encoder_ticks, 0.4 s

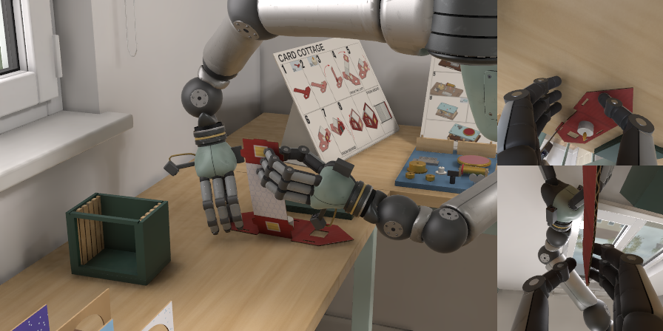R joints 12 16 -81 98 61 12 -95, 478 79 168, 85 36 37, -27 92 -28, 15, tips 0 -15 144, 23 20 147, 0 18 147, -23 18 146. L joints 91 -4 -134 46 -67 42 -89, 587 80 27, -27 2 -96, 60 -78 -18, 55, tips 0 37 144, 23 -36 147, 0 -36 147, -23 -36 147. Torso joints 725. Base. Camera -248 1003 550, 61 -72 -32, -77 -64 -1
2186,2232,1129,3164,2740,2187,971,15,0,-15,144,23,20,147,0,18,147,-23,18,146,3078,1999,521,2570,1284,2523,1036,55,0,37,144,23,-36,147,0,-36,147,-23,-36,147,725,0,0,2048

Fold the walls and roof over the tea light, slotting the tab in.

2166,2202,1146,3141,2766,2211,1002,1,0,-9,145,23,11,147,0,9,147,-23,11,147,3066,1981,498,2542,1282,2542,1032,68,0,50,146,23,-36,147,0,-36,147,-23,-36,147,724,0,0,2048
